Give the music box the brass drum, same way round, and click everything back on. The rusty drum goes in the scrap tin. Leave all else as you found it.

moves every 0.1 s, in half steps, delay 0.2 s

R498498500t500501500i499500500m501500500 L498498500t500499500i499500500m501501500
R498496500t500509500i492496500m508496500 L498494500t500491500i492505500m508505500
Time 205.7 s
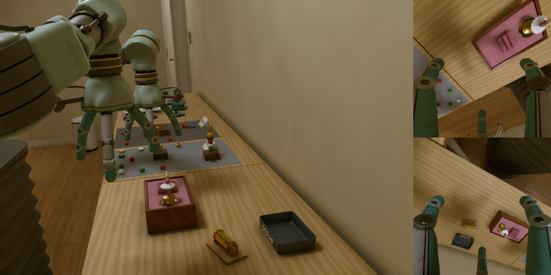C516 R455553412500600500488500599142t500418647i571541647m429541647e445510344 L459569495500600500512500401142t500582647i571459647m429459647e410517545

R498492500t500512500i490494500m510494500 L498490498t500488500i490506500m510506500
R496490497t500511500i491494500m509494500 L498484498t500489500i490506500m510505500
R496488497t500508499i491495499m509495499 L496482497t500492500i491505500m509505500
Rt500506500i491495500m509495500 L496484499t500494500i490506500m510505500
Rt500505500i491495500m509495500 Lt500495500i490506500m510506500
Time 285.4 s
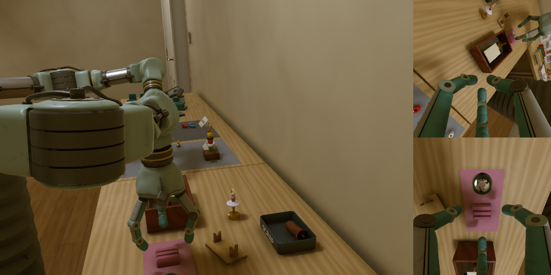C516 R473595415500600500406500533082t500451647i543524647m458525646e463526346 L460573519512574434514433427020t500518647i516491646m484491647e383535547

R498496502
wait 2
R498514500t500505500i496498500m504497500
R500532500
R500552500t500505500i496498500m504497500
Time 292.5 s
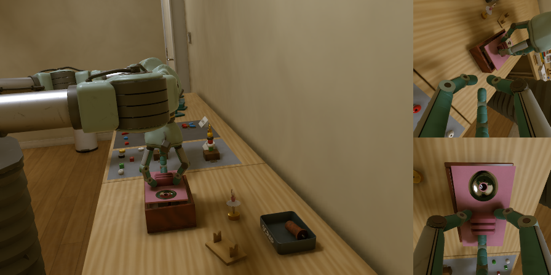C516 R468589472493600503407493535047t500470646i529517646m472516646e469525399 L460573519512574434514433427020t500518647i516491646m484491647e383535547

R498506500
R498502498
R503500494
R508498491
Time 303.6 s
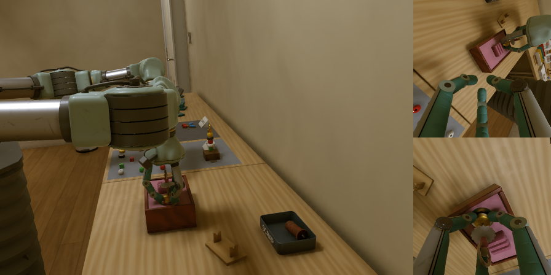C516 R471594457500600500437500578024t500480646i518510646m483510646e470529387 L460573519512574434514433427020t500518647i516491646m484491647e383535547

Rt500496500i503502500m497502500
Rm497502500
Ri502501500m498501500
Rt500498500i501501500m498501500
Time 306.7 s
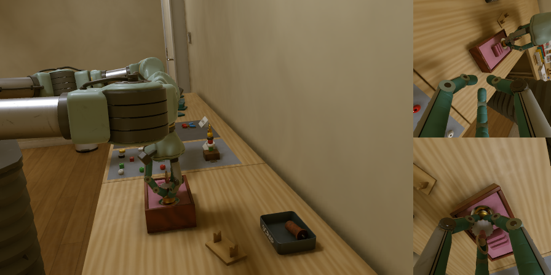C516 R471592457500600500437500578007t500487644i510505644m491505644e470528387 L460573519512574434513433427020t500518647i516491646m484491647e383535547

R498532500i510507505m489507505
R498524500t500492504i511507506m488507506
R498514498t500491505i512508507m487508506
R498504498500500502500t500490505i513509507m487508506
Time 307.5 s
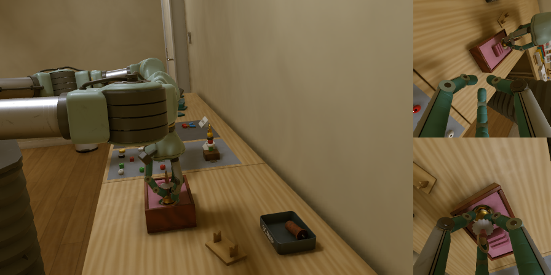C516 R472591457500600500437500577022t500478649i512505645m481511649e471527387 L460574519512574434514433427020t500518647i516491646m484491647e383535547

Rm508495496
Rt500501499i504503501m505497498
Ri493495496
Rt500497500i494496496m498501500
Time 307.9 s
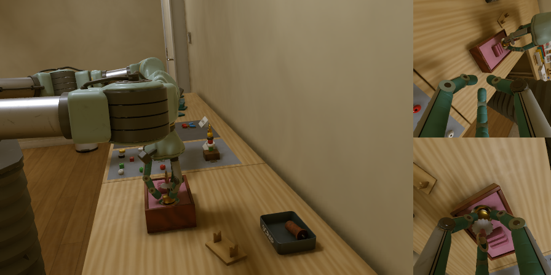C516 R471591457500600500437500577027t500483647i524515652m484509647e471527386 L460573519512574434514433427020t500518647i516491646m484491647e383535547

Rt500488500i503501496m490506500
Rt500485500i509505498m487507500
hold
hold
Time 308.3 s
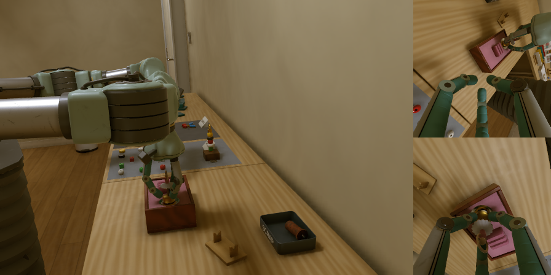C516 R471591457500600500437500577031t500476647i520512647m480511647e470527386 L460573519512574434514433427020t500518647i516491646m484491647e383535547

hold
R498494500
R498474500
R498450500
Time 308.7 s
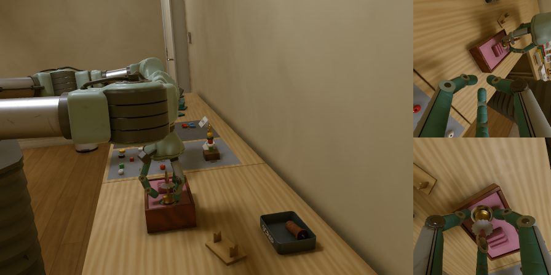C516 R471591457500600500437500577048t500468647i527516646m472516647e470527386 L460573519512574434514433427020t500518647i516491646m484491647e383535547

R498426500
R496410497
R492400490
R482398477
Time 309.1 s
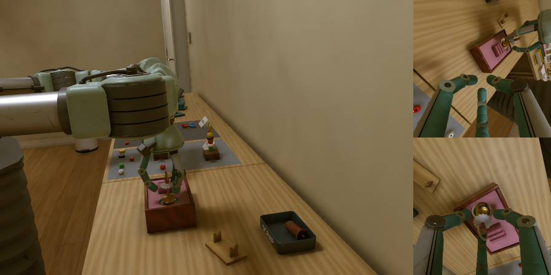C516 R471584457500600500437500578048t500468647i527516646m472516647e470521386 L460573519512574434514433427020t500518647i516491646m484491647e383535547

R463422447
R447452422502498500500
R447480420
R457492434
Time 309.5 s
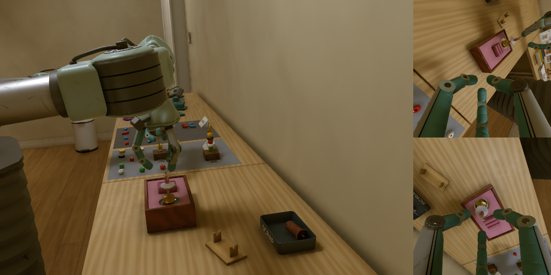C516 R468570453500600500437500577048t500468647i527516646m472516647e470514380 L460573519512574434514433427020t500518647i516491646m484491647e383535547

R471498458
R482498477
R488500488
hold
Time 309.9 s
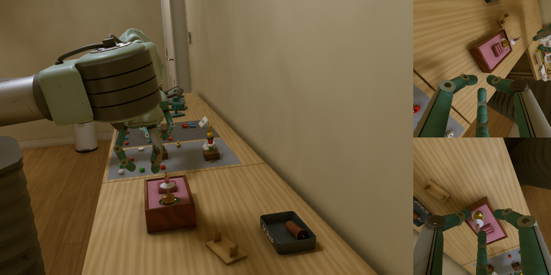C516 R462568442501600501436499577048t500468647i527516646m472516647e469514372 L460573519512574434514433427020t500518647i516491646m484491647e383535547

hold
hold
hold
hold
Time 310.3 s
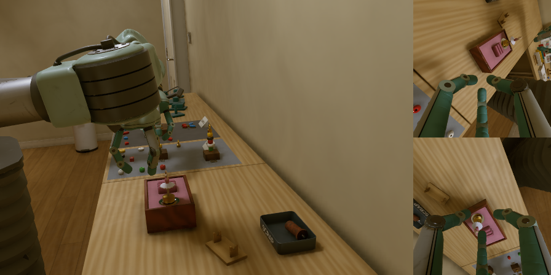C516 R461569441500600501436499577048t500468647i527516646m472516647e469514371 L460573519512574434514433427020t500518647i516491646m484491647e383535547

hold
hold
hold
hold
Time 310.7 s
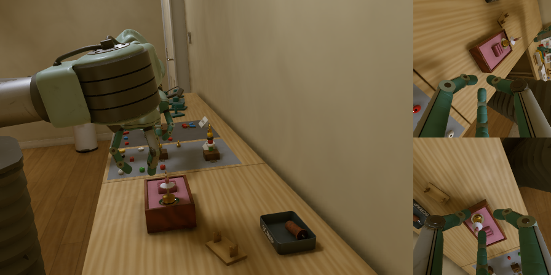C516 R461569441500600501436499577048t500468647i527516646m472516647e469514371 L460573519512574434514433427020t500518647i516491646m484491647e383535547

hold
hold
hold
hold
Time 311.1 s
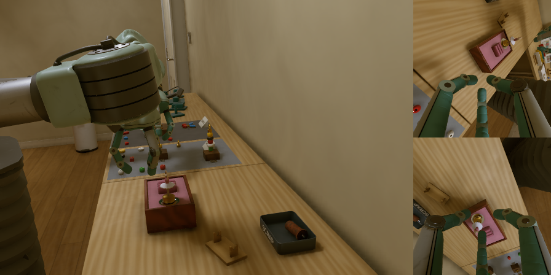C516 R461569441500600501436499577048t500468647i527516646m472516647e469514371 L460573519512574434514433427020t500518647i516491646m484491647e383535547

done
